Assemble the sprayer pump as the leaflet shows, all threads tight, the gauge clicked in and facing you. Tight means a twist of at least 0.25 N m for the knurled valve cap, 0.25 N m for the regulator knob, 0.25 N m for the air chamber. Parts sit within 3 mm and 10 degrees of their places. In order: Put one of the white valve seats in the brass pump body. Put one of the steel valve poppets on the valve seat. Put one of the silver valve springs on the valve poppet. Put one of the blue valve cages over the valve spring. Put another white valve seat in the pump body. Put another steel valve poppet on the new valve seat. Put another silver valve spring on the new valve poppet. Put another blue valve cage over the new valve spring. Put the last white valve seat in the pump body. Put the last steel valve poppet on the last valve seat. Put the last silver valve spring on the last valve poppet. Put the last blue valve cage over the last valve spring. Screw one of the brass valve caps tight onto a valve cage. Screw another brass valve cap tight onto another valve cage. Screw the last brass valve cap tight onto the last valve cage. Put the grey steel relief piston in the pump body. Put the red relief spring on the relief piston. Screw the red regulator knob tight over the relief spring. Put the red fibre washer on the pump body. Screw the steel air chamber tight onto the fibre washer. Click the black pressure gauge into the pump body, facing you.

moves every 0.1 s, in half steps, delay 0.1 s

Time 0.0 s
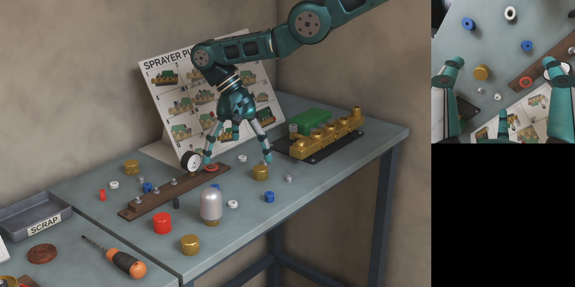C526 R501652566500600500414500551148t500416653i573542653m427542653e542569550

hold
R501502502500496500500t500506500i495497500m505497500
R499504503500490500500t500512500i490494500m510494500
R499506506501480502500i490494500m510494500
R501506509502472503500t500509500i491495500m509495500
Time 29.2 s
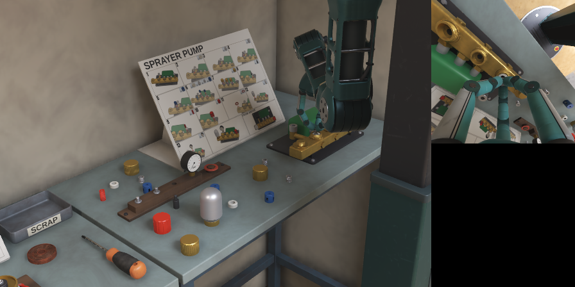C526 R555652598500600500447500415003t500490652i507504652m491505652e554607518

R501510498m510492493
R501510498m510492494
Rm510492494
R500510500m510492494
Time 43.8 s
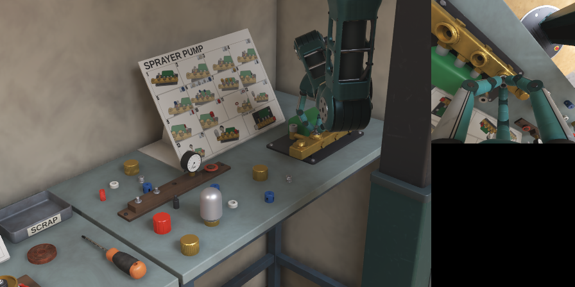C526 R556652598500600500447500415010t500488652i511506652m487507652e554607519

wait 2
Rt500504498i494497497m505497497
Rt500499500i499500500m501500500
Ri501500500m499500500
Rt500499500i502501500m499501500
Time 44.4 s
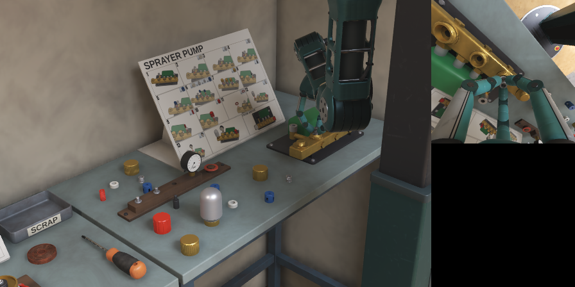C526 R556652598500600500447500415012t500487652i512507653m486508652e554607519

Rt500498500m498501500
Rt500497500i502501500m498501500
Rt500496500i503502500m497502500
Rt500496500i503502500m498501500
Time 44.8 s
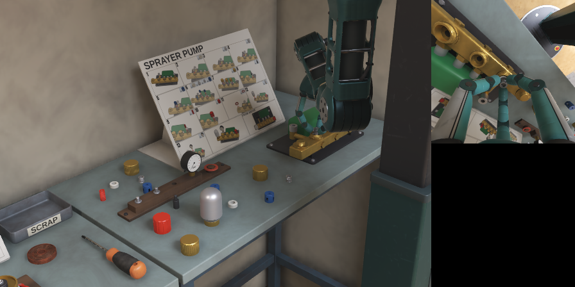C526 R556652598500600500447500415018t500484652i514508653m484509652e554607519

hold
Rt500498500
R500490500
R498472499
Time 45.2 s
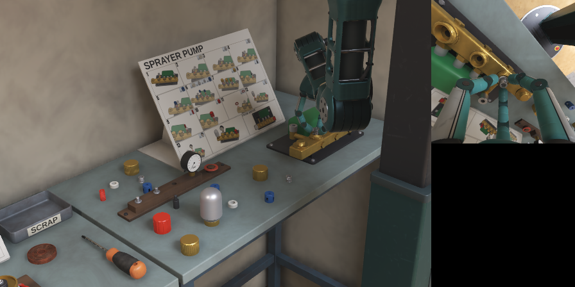C526 R556652598500600500447500415022t500481652i516509653m483510652e554607519

R490460497500496500500t500494500i505503500m495503500
R478458492500492500500
R461464484500486500500i505503500
R442474476500480500500
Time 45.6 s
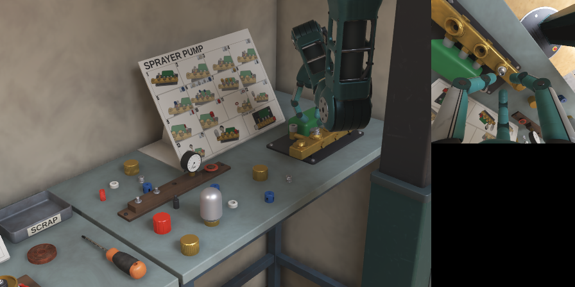C526 R551643596500600500452500412032t500475652i521512652m479512652e554607519

R424486469498474499500
R408494464499468502500
R399500459499464502500
R396502460499464502500
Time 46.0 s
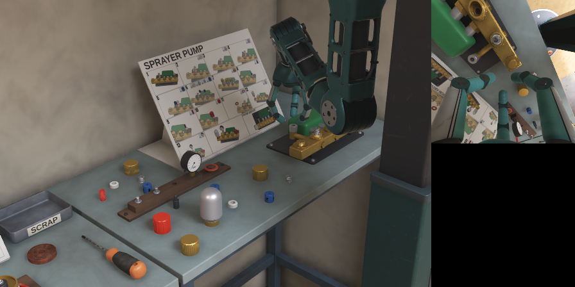C526 R532641589501600500473501404034t500475652i522513653m478513652e556607517

R396502460499464502500
R395500458499464502500
R395500458499464502500
R396500460499464502500
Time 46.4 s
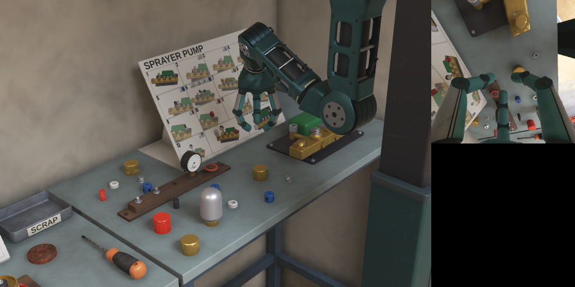C526 R509641580501600501500501400034t500475652i522513653m478513652e554607520

R396500460497464503500
R395502458497464503500
R393502460499464502500
R393500460499464502500
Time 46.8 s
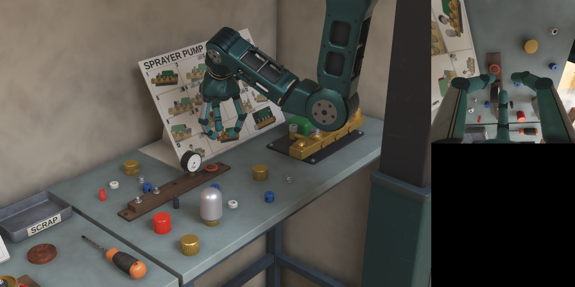C526 R487641571501600500527500404034t500475652i522513653m478513652e546606525

R396500460499464502500
R396500460499464502500
R399502462499464502500
R408504464499468502500
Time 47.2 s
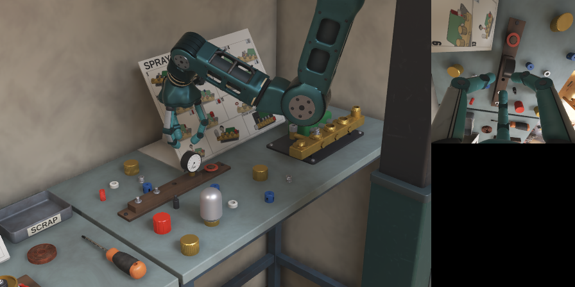C526 R464642562501600500552500415034t500475652i522513653m478513652e532604527

R423512468500472503500
R439522476500478503500
R454536483499484502500
R466548488499488502500
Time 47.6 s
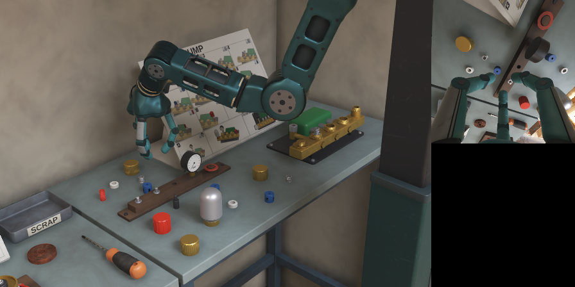C526 R450646556501600500566499425034t500475652i522513653m478513652e524601528

R481554492
R491548495500498503500
R498532499
R500514500
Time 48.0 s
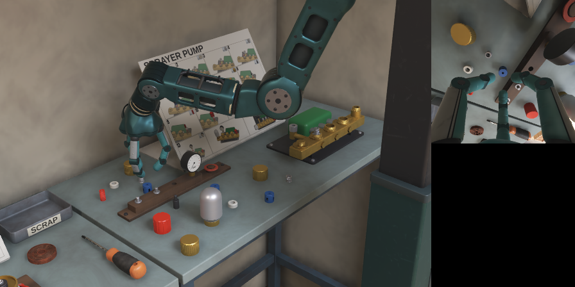C526 R447656555500600500569500427034t500475652i522513653m478513652e523601527

hold
hold
R502516501
R502534501
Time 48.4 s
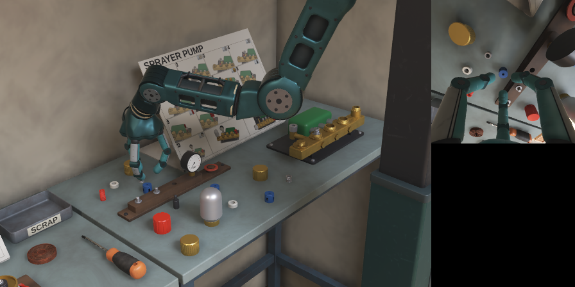C526 R447658555500600500568500427034t500475652i522513653m478513652e523601527

R500542500
R500542500t500502500i497499500m502499500
R500530500t500505500i496497500m504498500
R500516500
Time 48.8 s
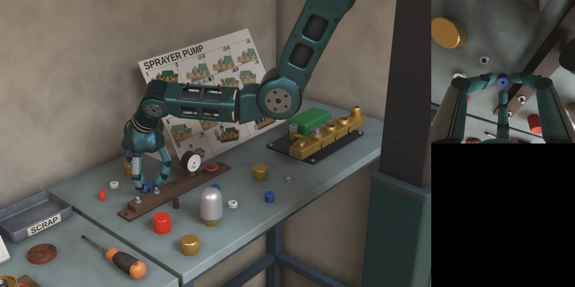C526 R447666555500600500568500427031t500477652i520512653m479512652e523601527

R500508500t500504500i495497500m504498500
Rt500504500i495497500m504498500
Rt500504500i495497500m504498500
Rt500504500i495497500m504497500
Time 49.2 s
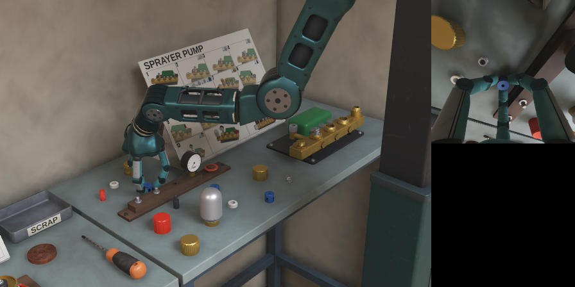C526 R447667555500600500568500427020t500482652i515509653m483510653e523601527

Rt500501500i498499499m501499499
Rt500504498i493496496m506496497
Rt500508496i489493493m511494494
Rt500511495i486492492m514492493
Rt500510495
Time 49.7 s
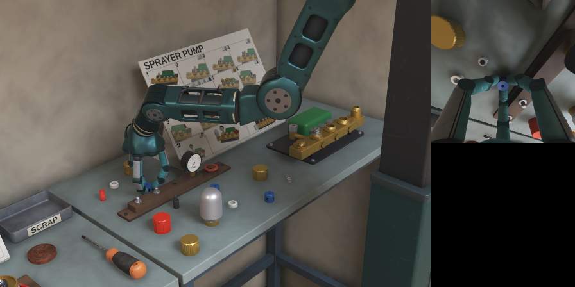C526 R447667555500600500568500427017t500483652i514508652m485509652e523601527

hold
R500496500
R500484500
R500468500
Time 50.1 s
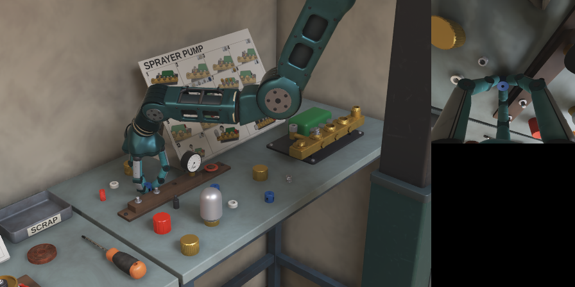C526 R447667555500600500568500427017t500483652i514508652m485509652e523601527

R500442500
R500422500
R504418501
R510426503498502499500
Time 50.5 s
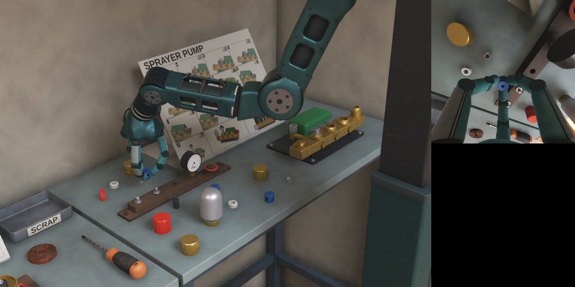C526 R447653555499600500568501427017t500483652i514508652m485509652e524601527

R521438509498508499500
R530450514498512499500
R542466518501514498500
R552478522501518498500
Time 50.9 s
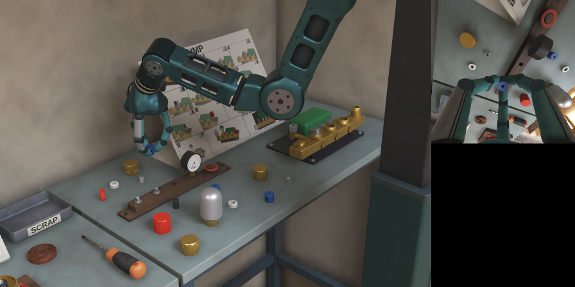C526 R452640557499600500564500423017t500483652i514508652m485509652e526602528

R568488527498524499500
R580494531498528499500
R590498535501532498500
R597500540501534498500
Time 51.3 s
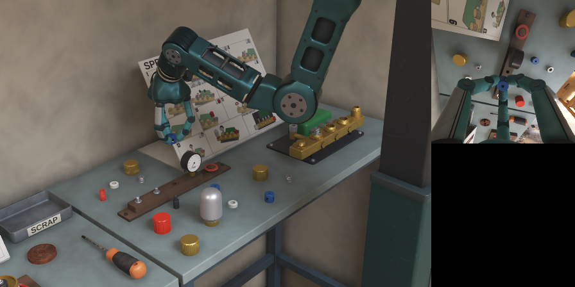C526 R468638563500600500548500412017t500483652i514508652m485509652e536605527

R598500538500534500500
R598500538500534500500
R598502538500534497500
R597502540500534497500
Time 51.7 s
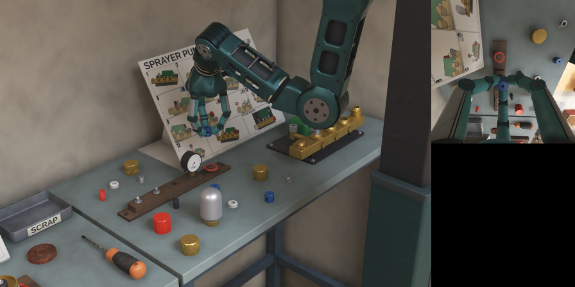C526 R490638572499600500524500403017t500483652i514508652m485509652e548606524

R597500540501534498500
R599500539501534498500
R598500538501534498500
R598500538500534497500
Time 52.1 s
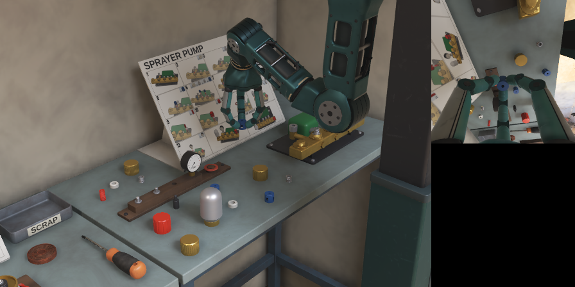C526 R511638580499600500498500400017t500483652i514508652m485509652e555607519

R597500540500534497500
R598500541501534498500
R598502541501534498500
R597502540501534498500
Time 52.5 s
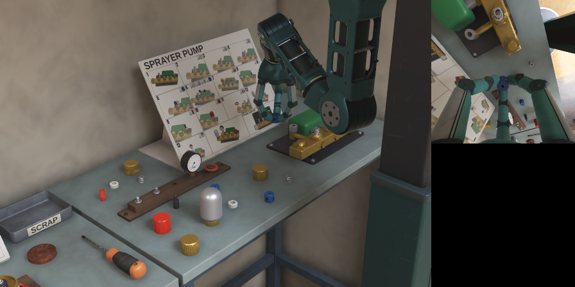C526 R533638589499600499472499404017t500483652i514508652m485509652e555607518

R593504537501532496500
R588506535501530496500
R563512528501522498500
R537516517501512498500
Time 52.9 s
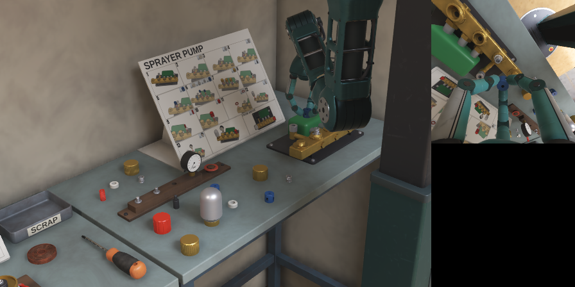C526 R552639596499600500450499413017t500483652i514508652m485509652e554607521

R516512508
R503502503501502498500
hold
R499500502
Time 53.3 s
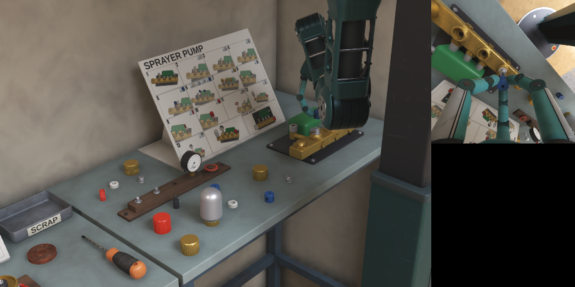C526 R556641598500600500447500415017t500483652i514508652m485509652e554607521

R499504502
R499518502
R500532500
R498538499503500497500
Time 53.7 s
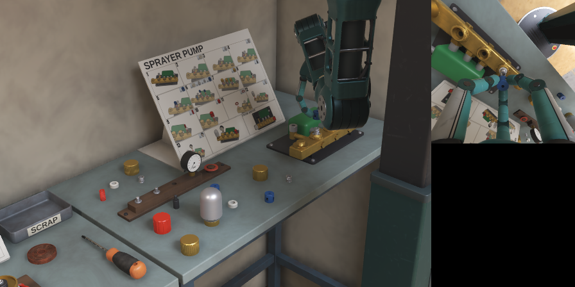C526 R556644598500600500447500415017t500483652i514508652m485509652e554607520

R498538499505500497500
R498528499507500498500
R498516499505500497500
R498508499505500497500
